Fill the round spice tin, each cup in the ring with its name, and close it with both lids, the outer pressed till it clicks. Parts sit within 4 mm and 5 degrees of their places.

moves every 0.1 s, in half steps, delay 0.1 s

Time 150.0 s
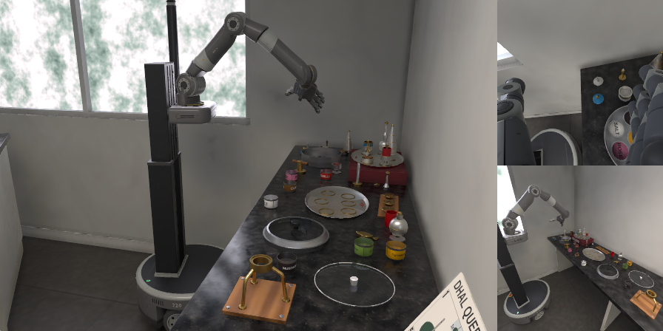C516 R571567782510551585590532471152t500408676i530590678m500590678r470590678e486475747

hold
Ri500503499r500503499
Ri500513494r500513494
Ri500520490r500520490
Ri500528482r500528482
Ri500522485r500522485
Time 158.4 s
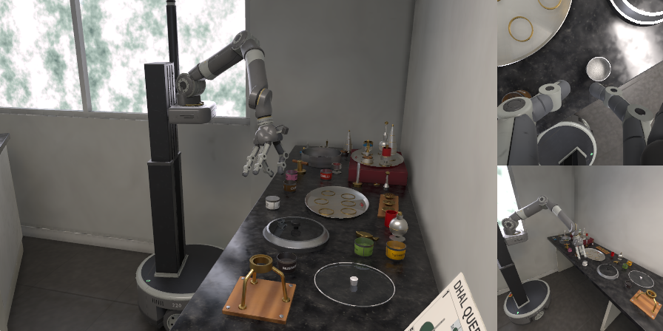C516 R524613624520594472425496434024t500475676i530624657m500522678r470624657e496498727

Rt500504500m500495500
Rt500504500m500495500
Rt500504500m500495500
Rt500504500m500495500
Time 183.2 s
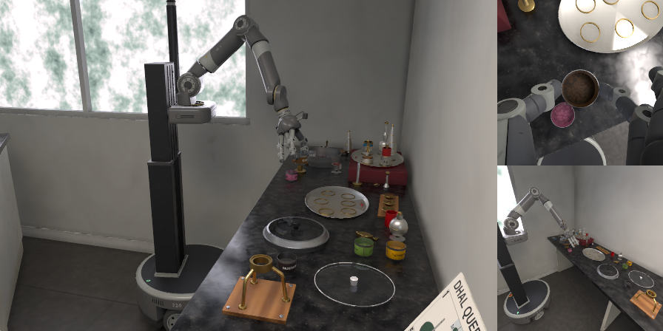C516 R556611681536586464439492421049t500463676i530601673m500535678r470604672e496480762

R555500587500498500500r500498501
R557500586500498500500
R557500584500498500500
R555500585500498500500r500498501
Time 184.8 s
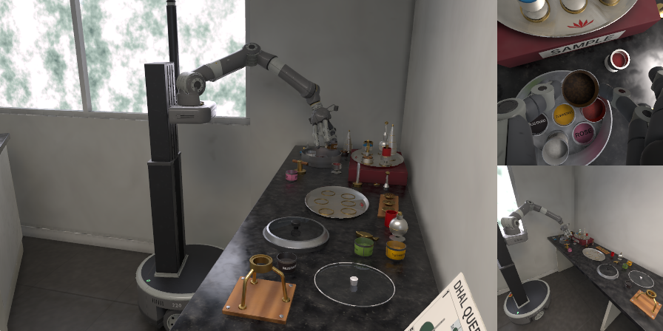C516 R603616752537586466443492418049t500463676i530601673m500535678r470601674e503513824

hold
R500502500
hold
hold
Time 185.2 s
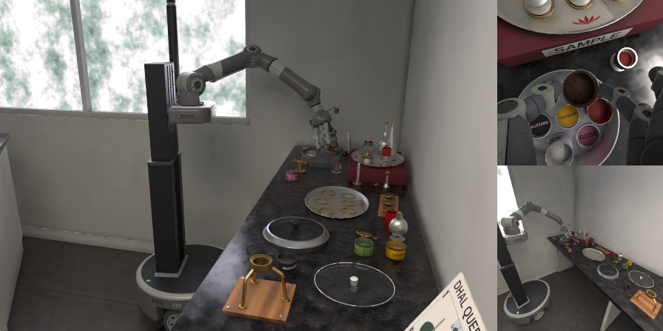C516 R604618753538586466443492418049t500463676i530601673m500535678r470601674e503514824

R500526500500498500500e506516500
R501552502t500504499i500501499m500494499r500501499
R503560501t500503499i500504498m500495499r500504498
R501554502i500506497r500506496
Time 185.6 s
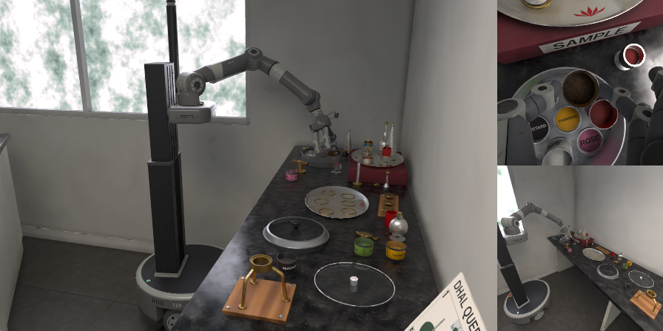C516 R604627753538586466444492418050t500463676i530602673m500535678r470602673e506519824

R498538501i500507496m500496499r500507496
R498526501i500506496r500506496
R500514500t500503500i500506496r500506497
R500508500i500505497r500505497
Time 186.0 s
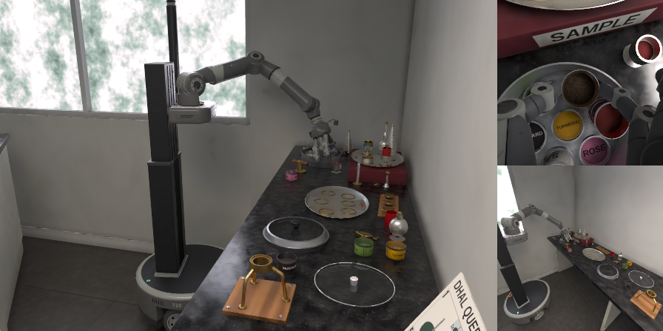C516 R604634753538586466444492418050t500462676i530609668m500536678r470610668e507523823

Rt500502500i500504498
Ri500503498m500496500r500502498
R500500500
Rr500502498
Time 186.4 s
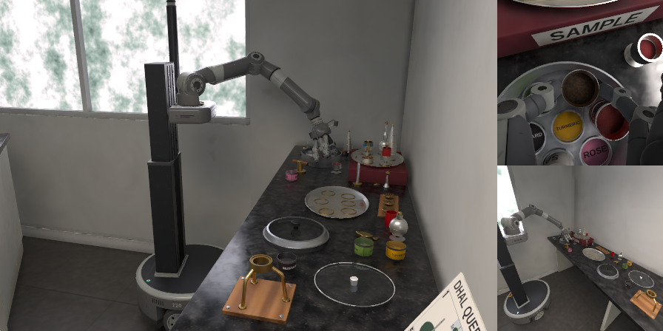C516 R604634753538586466444492418050t500462676i530614666m500536678r470613666e507523823

Rm500497499r500501499
R500502500t500501500m500499500r500500501
Rt500499500m500501500r500499501
R499502498t500498500i500499501m500502500
Rt500496500m500504500
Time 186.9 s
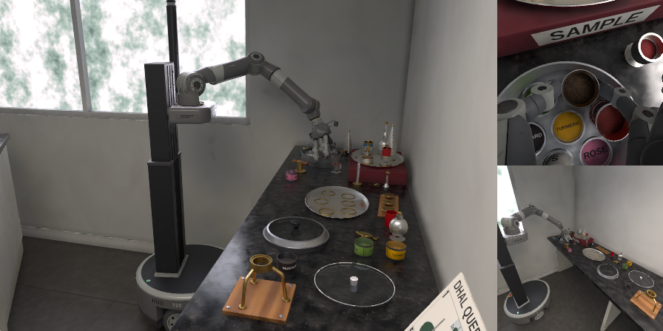C516 R604635753538586466444492418052t500462676i530614665m500537679r470613666e508523823

Rt500496500
R498498501i500502499r500502498
R498486501i500503498r500503498
R500472500i500504497r500504497
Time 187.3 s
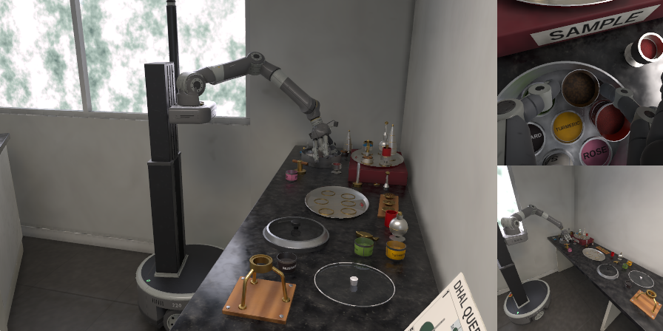C516 R604635753538586466444492418058t500458676i530614666m500539678r470613666e507523823

R500458500i500506495r500507495
R500446500i500507494r500507494
R496422499i500506495r500507495
R490404501i500504496
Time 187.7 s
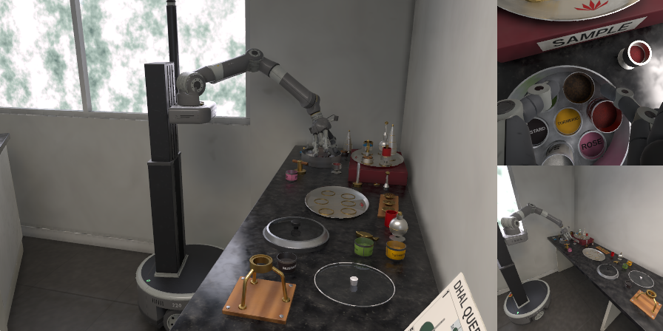C516 R604624753538586466444493418059t500458676i530621660m500540678r470621660e504515824

R471400502r500503498
R453412506r500501499
R435446508
R427482508
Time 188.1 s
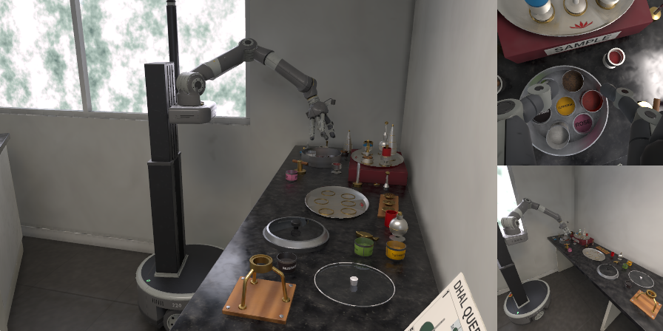C516 R596604754539586467444493417059t500458676i530624657m500540678r470624658e494500828

R441502506i500501500r500503497e467472516
R461510503e481488511
R479508501e491496505
Re499500503
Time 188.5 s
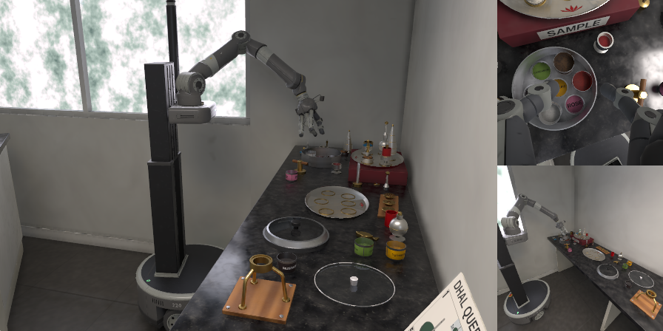C516 R585604755538586466444493417059t500458676i530625656m500540678r470622660e489496829

R500500500
Rr500504496
hold
hold
